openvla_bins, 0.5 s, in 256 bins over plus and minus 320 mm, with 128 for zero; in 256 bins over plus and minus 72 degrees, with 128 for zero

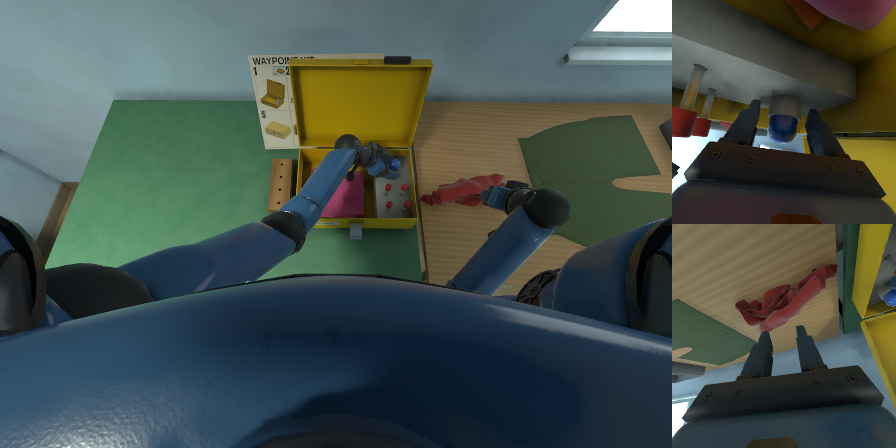R 417 -71 704, 15 -19 97, -96 -28 10, 35. L 187 -192 888, 69 8 72, -25 -90 34, 64. Base. Head 0 69. Camera 833, 0 -36 -93

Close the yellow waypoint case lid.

102 92 120 124 116 123 255 101 129 109 124 123 122 174 128 128 128 128 128
